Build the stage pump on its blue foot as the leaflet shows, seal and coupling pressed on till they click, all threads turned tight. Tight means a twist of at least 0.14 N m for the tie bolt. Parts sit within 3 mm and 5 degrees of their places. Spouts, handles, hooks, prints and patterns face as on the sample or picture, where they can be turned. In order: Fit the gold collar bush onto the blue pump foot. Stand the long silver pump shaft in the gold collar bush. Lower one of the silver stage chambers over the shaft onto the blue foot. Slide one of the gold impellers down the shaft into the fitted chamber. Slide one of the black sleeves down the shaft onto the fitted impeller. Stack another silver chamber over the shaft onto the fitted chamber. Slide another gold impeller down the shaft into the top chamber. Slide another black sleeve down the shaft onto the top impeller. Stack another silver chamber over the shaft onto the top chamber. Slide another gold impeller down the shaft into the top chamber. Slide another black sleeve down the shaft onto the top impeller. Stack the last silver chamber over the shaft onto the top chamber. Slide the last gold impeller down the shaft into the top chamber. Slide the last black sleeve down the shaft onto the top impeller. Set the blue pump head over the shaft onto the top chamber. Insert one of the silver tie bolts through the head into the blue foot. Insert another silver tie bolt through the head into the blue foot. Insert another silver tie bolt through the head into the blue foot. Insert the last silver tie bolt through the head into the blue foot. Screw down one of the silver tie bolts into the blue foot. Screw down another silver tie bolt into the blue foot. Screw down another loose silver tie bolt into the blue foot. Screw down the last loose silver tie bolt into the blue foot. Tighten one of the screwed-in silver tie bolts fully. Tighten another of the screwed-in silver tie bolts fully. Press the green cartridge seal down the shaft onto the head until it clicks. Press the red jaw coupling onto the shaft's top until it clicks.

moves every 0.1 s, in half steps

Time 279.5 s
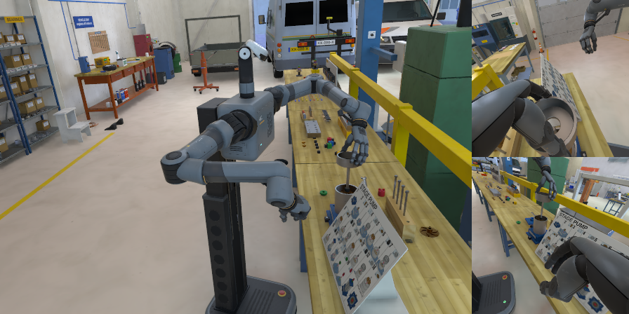C522 R535663504480590538588501547024t517526624i525567625m506567625r487540566e445613509 L612651599459591493484500599096t517512622i529396624m506396625r483401621e595592707

Li501513503m499512501r498503501
L498502500500500498500i501513503r498503501
L498508498502500496500i501513503r498502500
L498522498502500496500i501512503m499512501r498502500
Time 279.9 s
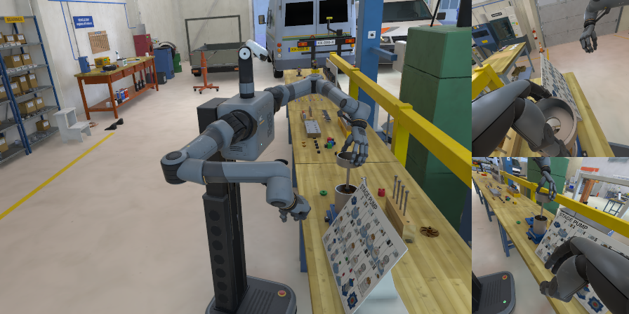C522 R535663504480590538588501547024t517526624i525567625m506567625r487540566e445613509 L612652599460591494483500599096t517512622i529397624m506396625r483402622e595592707

L498534498502500496500i501512503m499512501r498502500
L498552500i501512503m499512501r498503500
L500566500i501513503m499512501r498503501
L500576502500500498500i501513503m499512501r498503501
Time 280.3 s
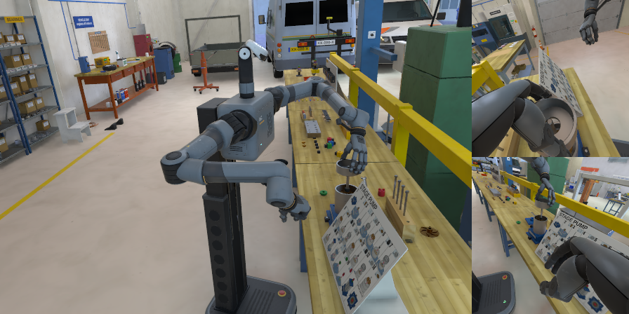C522 R535663504480590538588501547024t517526624i525567625m506567625r487540566e445613509 L612663599461592494484499599096t517512622i529396624m506396625r483402621e596596706

L500580502i501512503m499512501r498503501e510528490
L498574502i501512503m499512501r498502500
L500562500i501512503m499512501r498502500
L500546500i501512503m499512501r498502500
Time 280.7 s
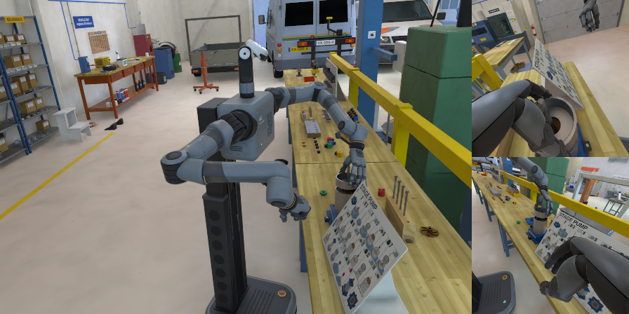C522 R535663504480590538588501547024t517526624i525567625m506567625r487540566e445613509 L612679599462592495484499599096t517512622i529396624m506396625r483402622e598603703

L500528500i501512503m499512501r498503500
L500516500i501512503m499512501r498503500
L500508500i501512503m499512501r498503500
Li502512503m499512501r498503501
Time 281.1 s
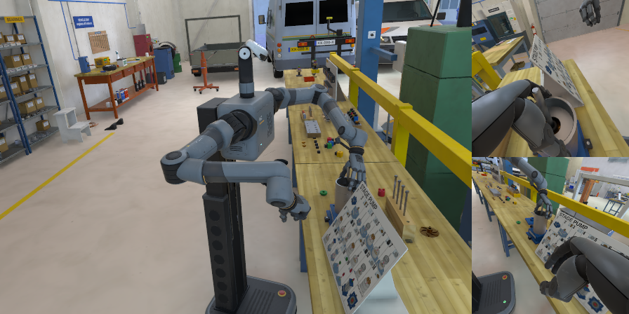C522 R535663504480590538589501547024t517526624i525567625m506567625r487540566e445613509 L612683599462592494484499599096t517512622i529396624m506396625r483402621e598605703

Li502512503m499512501r498503501
Li502512503m499512501r498503501
Li502512503m499512501r498502500
Lt501474505i501514504m499513501r498503500
Lt501460504i501522504m499518501r498505501
Lt501458504i500523505m499518501r498505501
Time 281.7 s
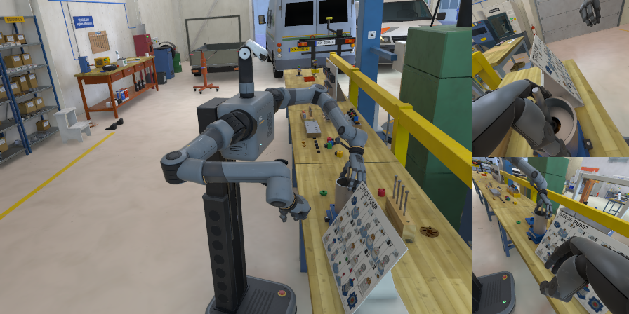C522 R535663504480590538588501547024t517526624i525567625m506567625r487540566e445613509 L612683599462592494483500599096t517512622i529396624m506396625r483402622e598605703

L502502500i501523504r498505501
Lt501465504i501519504m499515501r498504500
Lt500486503i500508502m500507500r499502500
Lt500501500i500499500m500499500r500499500
hold
Lt500501499i500499500m500498500r500498500
Lt500502499i500499500m500498499r500497500
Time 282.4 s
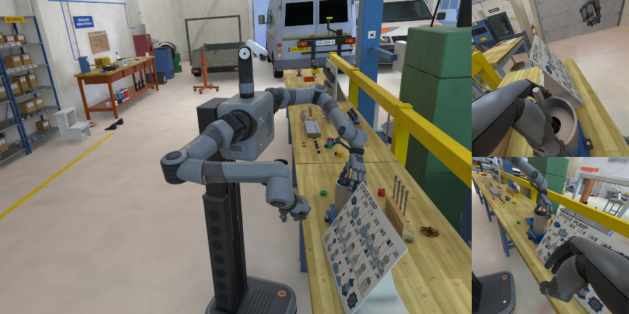C522 R535663504480590538589500547024t517526624i525567625m506567625r487540566e445613509 L612683599462592494484499599096t517515621i529394623m506394625r483401622e598605702

Lt500503498i500496499m500495498r500495500
Lt499508496i501495497m500495497r499487496
Li500504502m500502501r499494499
Lt499499501i500503500m500500499r499492496
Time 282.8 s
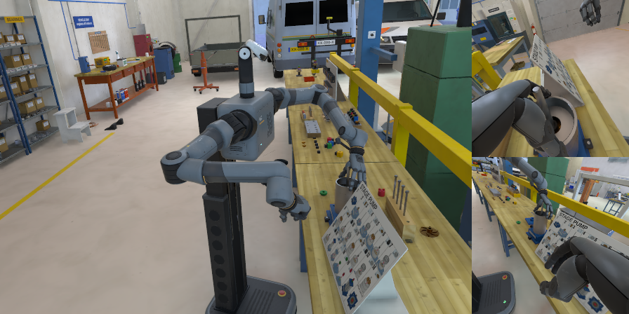C522 R535663504480590538588501547024t517526624i525567625m506567625r487540566e445613509 L612683599462592494484499599096t517522618i529392623m506390623r482391620e598605702

Lt500488505i499514504m500510503r501508501
Lt500485506i499514504m500509502
Lt500506497i500497499m500500501r500503502
Lt501503498i501489495m500489496r499491498
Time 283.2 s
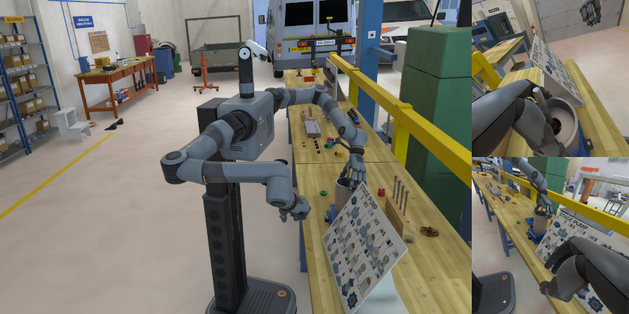C522 R535663504480590538589501547024t517526624i525567625m506567625r487540566e445613509 L612683598462592494484500599096t516517620i529398625m506397625r482397620e598605702

Lt501504497i501486493m500486494r499490497
Lt501501499i502486492m500492496
Li501493496m500498499
Li500500499
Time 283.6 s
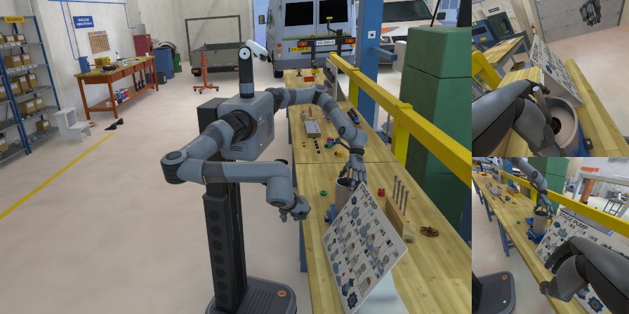C522 R535663504480590538588501547024t517526624i525567625m506567625r487540566e445613509 L612683599462592494483499599096t517520618i530385619m506385620r481387618e598605702

Lt500499500
L500498500
L500494500
L506480502
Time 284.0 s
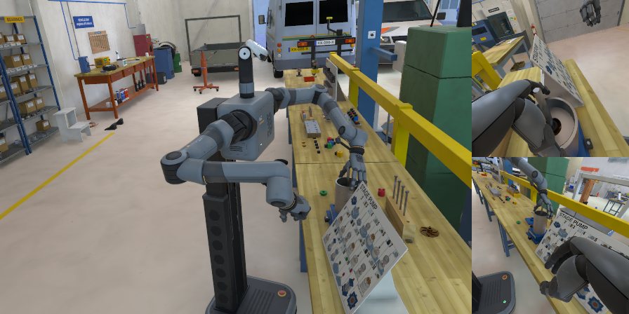C522 R535663504480590538588501547024t517526624i525567625m506567625r487540566e445613509 L612682599462592494483499599096t517519618i530387619m506386621r481387618e598605703

L514468502
L538458505
L564452511
L582452515e508488488
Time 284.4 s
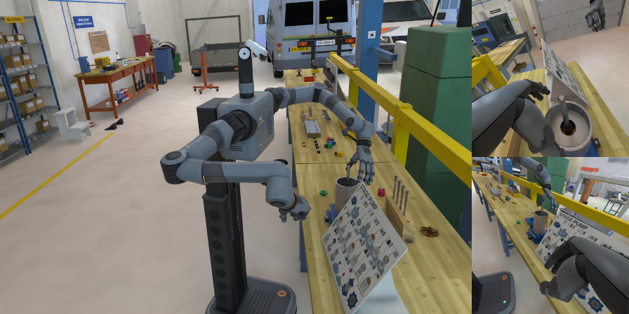C522 R535663504480590538588500547024t517526624i525567625m506567625r487540566e445613509 L622673600462593494483499599096t517519618i530387619m506386621r481387618e598603703

L586458514e512490480
L570466511
L544478507
L522488504
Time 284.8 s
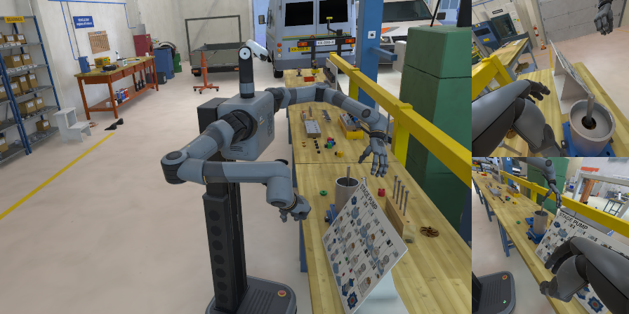C522 R535663504480590538588501547024t517526624i525567625m506567625r487540566e445613509 L635667603462592494483499599096t517519618i530387619m506386621r481387618e600602699

hold
hold
L500500500
hold
hold
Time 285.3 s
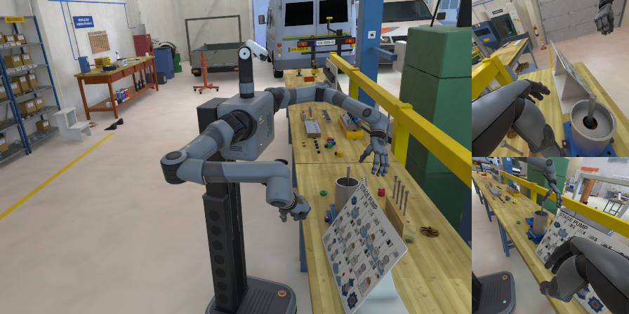C522 R535663504480590538589501547024t517526624i525567625m506567625r487540566e445613509 L635667603462592494483499599096t517519618i530387619m506386621r481387618e601602699

hold
L500502500
hold
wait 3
Lt500500501i500502501m500514501r500505501
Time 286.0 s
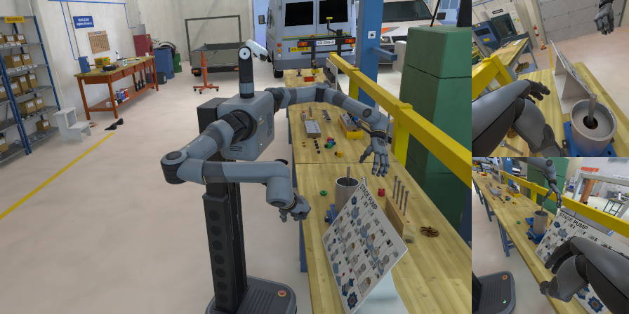C522 R535663504480590538588501547024t517526624i525567625m506567625r487540566e445613509 L635667602462592494483499599096t517519618i530387619m506386621r481387618e601602699

Lt500497502i500505503m500545493r503530502
Lt500494504i499507504m500562473r505563482
Lm500553460r505564457
Lm500527466r503541450
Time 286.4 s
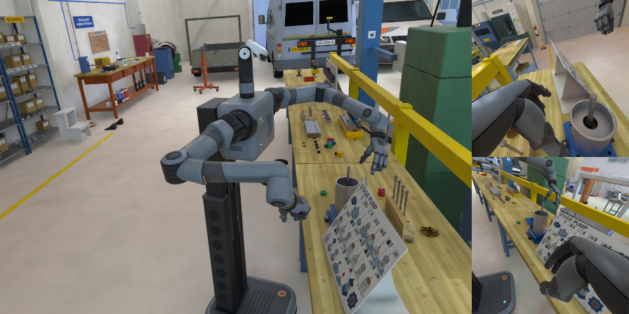C522 R535663504480590538588501547024t517526624i525567625m506567625r487540566e445613509 L635667602462592494483499599079t517515621i529393623m506447598r486447602e601602699

Lm500509478
hold
Lm500501494r500500495
Lt499497501i500501500
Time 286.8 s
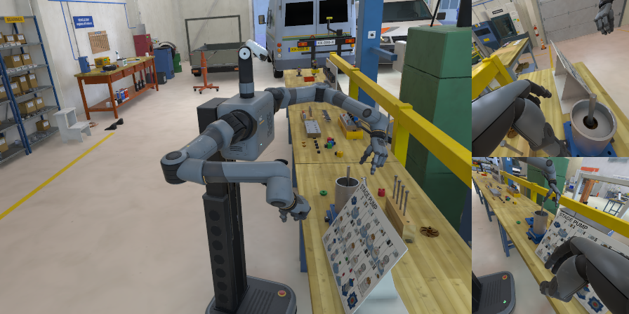C522 R535663504480590538588501547024t517526624i525567625m506567625r487540566e445613509 L635667603462592494483499599071t517513622i529394624m506456576r487460568e601602699

R500494500500500498500 L500492500t499488502i499506502
R498484500502502496500 L500482500t500483501i499511501
R498468500506506490500 L500460500t500489501i499515501
R496448500510508484500 L498436500t500490500
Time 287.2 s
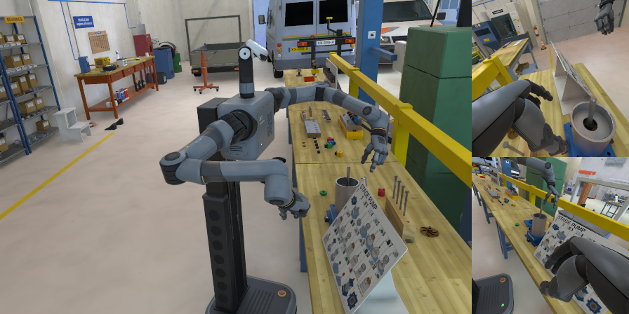C522 R535659504484590540589496545024t517526624i525567625m506567625r487540566e443614510 L636663602462592494484499599050t517498624i528406625m506456575r487459567e600600699

R496432500512510480500 L498414500t500489500i499510500
R494420498514512478500e478522524 L498402500t500488500i499511500e494460506
R496414498514514476500e480522524 L500402500t500489500i499511500e496458504
R496412498514514474500e486524522 L500410500t500490500i499510500
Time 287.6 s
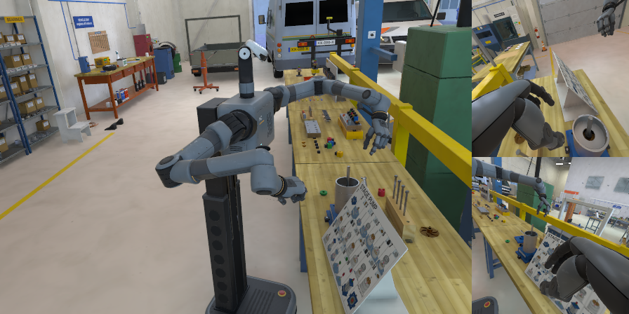C522 R535643504503588548591478536024t517526624i525567625m506567625r487540566e439619515 L635643602463593494483499599032t517486624i527419625m506456575r487459567e599593701

R496414498516514474500e488526522 L500432500t500492500i499511500
R496414500516514474500e490526520 L502456502t500493500i500506500
R496420500514512476500e494524516 L500478502t500499500i500505500
R498428500514510478500e498520512 L500492500
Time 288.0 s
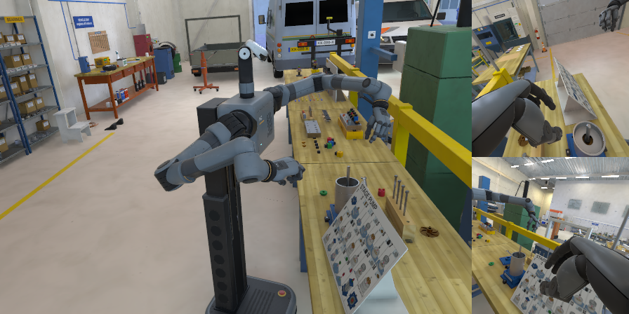C522 R534624504524580555588458523024t517526624i525567625m506567625r487540566e436625520 L635632603462592494483499599019t517478624i526428625m506456575r487459567e599589701

R498444500510508482500 Lt500496499i499508499m500500499r500500499
R498466500506506490500 Lt500498500i500501500m500500501r500501500
R500482500504504494500 Lm500500501
hold
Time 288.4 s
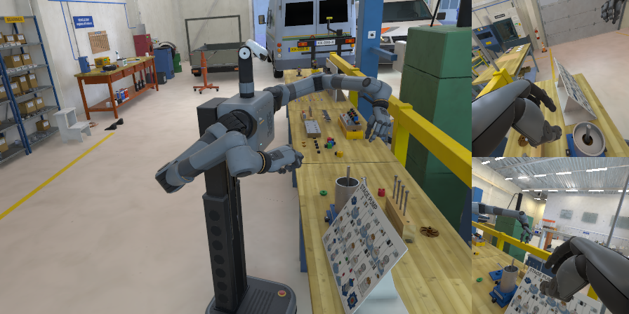C522 R535616504534574557584449517024t517526624i525567625m506567625r487540566e436627521 L635632603462592494483499599016t517477624i525432625m506456575r487460567e599589701

hold
Lm500500499
B500500495
B500500481
R498500500 B500500463
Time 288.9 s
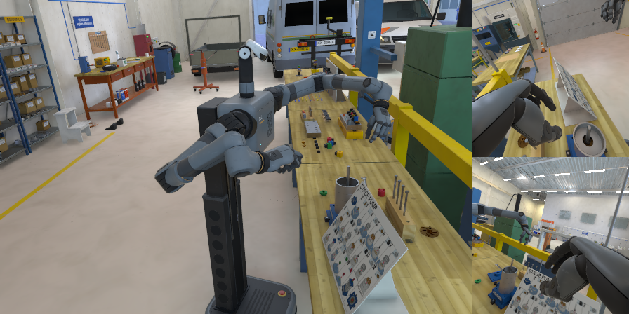C522 R533615503535574557584448515024t517526624i525567625m506567625r487540566e435627522 L635632600462592495485499599017t517477624i526431625m506456575r487460567e600589699

R496500496 L498498496 B500500446
B500500436
L497498494 B500500432
R498500500 B500500435
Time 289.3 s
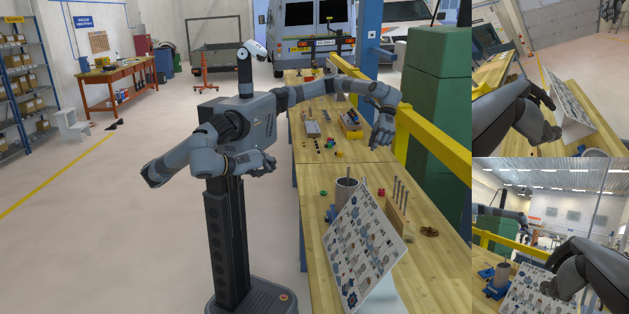C522 R510616498545574550586448500024t517526624i525567625m506567625r487540566e418627535 L628632575462592502503499600017t517477624i526431625m506456575r487460567e612589679

B500500443
B500500456
B500500474
B501500489
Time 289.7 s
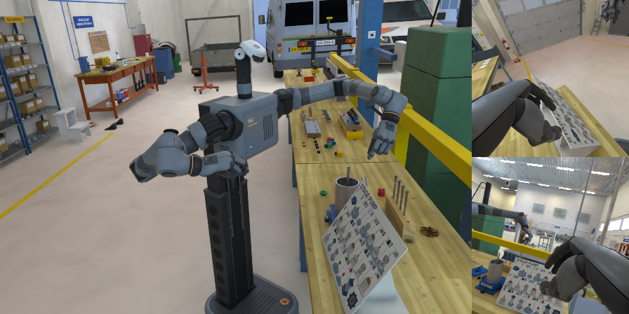C522 R493615497552574543585448488024t517526624i525567625m506567625r487540566e406628546 L620632557463592507517499599017t517477624i526431625m506456575r487460567e618589662

R504500501 L503502503 B505500490
B512500476
B519499456
R500502494 L501502491 B525499441
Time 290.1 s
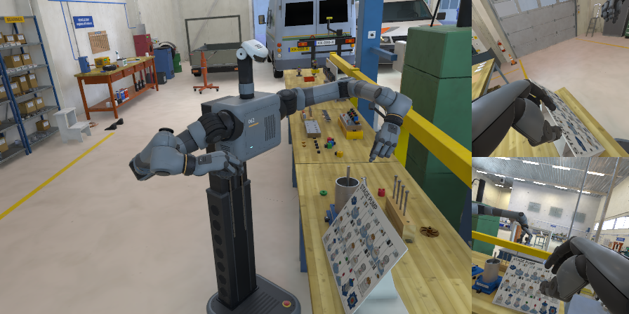C522 R488615496554574539584448483024t517526624i525567625m506567625r487540566e405627549 L620632548463592509523500597017t517477624i526431625m506456575r487460567e624589651

B529498433
L496500493 B531498431
B531498430
B530498436
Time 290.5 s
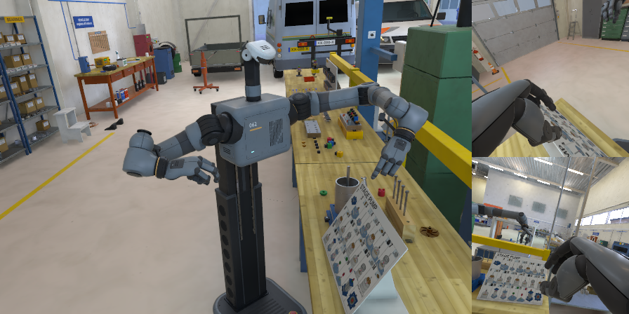C522 R471616489561574528578448466024t517526624i525567625m506567625r487540566e400628560 L610632512466592517542499591017t517477624i526431625m506456575r487460567e636589615

B526498444
B520499457
R498500501 B513499472
B506500488
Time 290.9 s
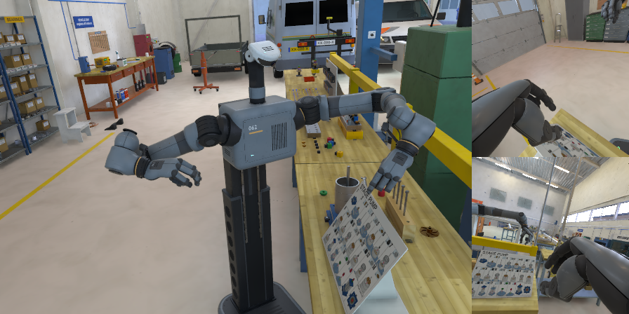C522 R459616486564574519573448455024t517526624i525567625m506567625r487540566e399628567 L600633491468592522555499584017t517477624i526431625m506456575r487460567e640589588

R503498506 L503496509
hold
hold
hold
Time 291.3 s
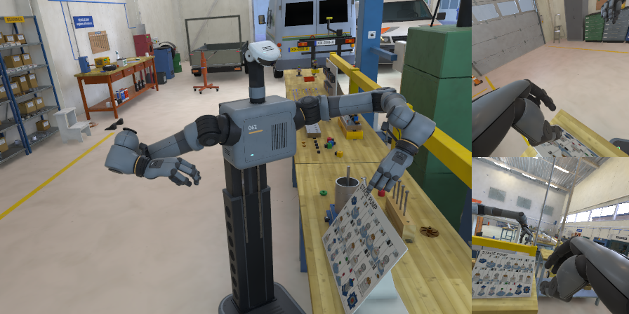C522 R459615488564574519573448455024t517526624i525567625m506567625r487540566e399628567 L600632492468592521555499584017t517477624i526431625m506456575r487460567e640589588

L499502496
hold
hold
hold
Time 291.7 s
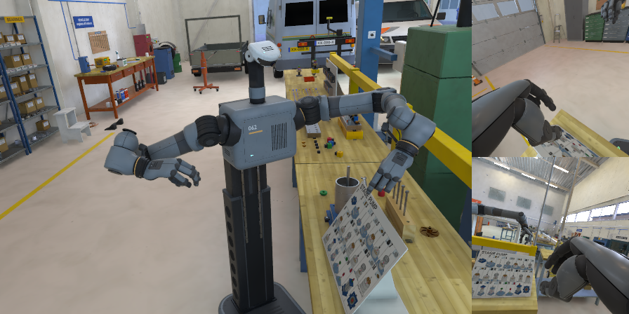C522 R459616487564574519573448455024t517526624i525567625m506567625r487540566e399628567 L600632491468592522555499584017t517477624i526431625m506456575r487460567e640589588

hold
hold
Le503520500
Le504542499
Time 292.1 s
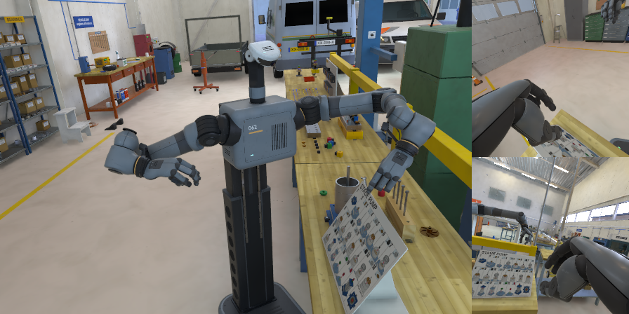C522 R459615487564574519573448455024t517526624i525567625m506567625r487540566e399627567 L600632491469592521555499584017t517477624i526431625m506456575r487460567e640590588

Le503550497
Re501508499 Le502554496
Re503504497 Le499558493
Le496558493
